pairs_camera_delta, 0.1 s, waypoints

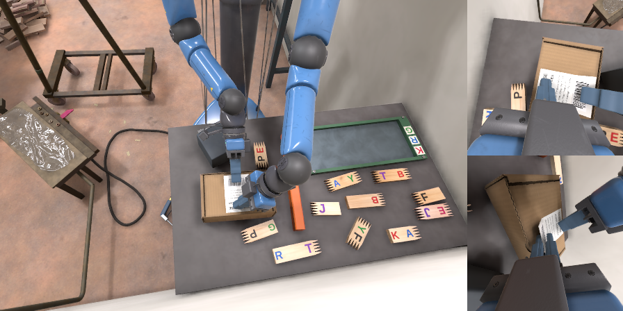R 7 66 755, 5 97 23, 8 22 -97, 8. L 16 142 718, -55 49 67, -12 -84 52, 0. Base. Camera 1662, 3 -43 -90

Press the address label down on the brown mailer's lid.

R: position x=+0 y=+0 z=-1 rotation rx=+0.0 ry=+0.0 rz=-0.1 grip=+1 | L: position x=+0 y=+1 z=+4 rotation rx=-0.1 ry=+0.0 rz=+0.0 | base forward=+0 left=+0 turn_left=+0.0
